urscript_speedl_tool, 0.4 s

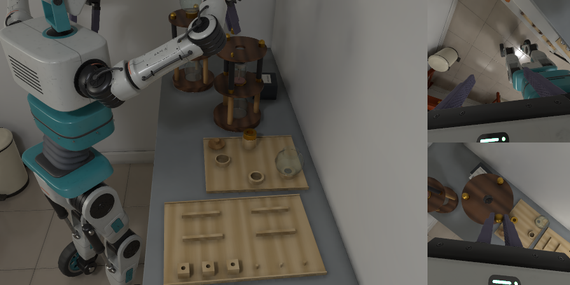R 71 553 1308, 29 94 19, 55 0 -83, 23. L -498 640 1461, -17 97 -20, 75 0 -67, 128. Base. Camera 984, 0 63 78, 100 0 0

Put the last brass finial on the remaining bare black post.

speedl(in_tool([-0.047, -0.007, 0.110, 0.00, 0.00, 0.00]), a=5) # right
rq_move(224) # right
speedl(in_tool([0.000, 0.000, 0.000, 0.00, 0.00, 0.00]), a=5) # left
rq_move(0) # left
set_base([0.000, 0.000, 0.000])
